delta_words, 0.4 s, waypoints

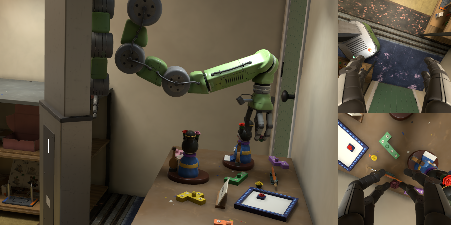R 335 424 1502, 1 100 -1, -32 1 95, 39, tips 18 -27 147, 18 28 147, -18 18 149, -18 -19 149. L -347 524 2103, 0 100 0, -10 0 100, 126, tips 18 74 147, 18 -74 147, -18 -74 147, -18 74 147. Base. Camera 1385, 1 23 97, 100 -6 0

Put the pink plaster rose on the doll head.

R left 26 up 58 away 71 cw 39 open 1i500501500m500492498r500507498 L right 0 B500500500
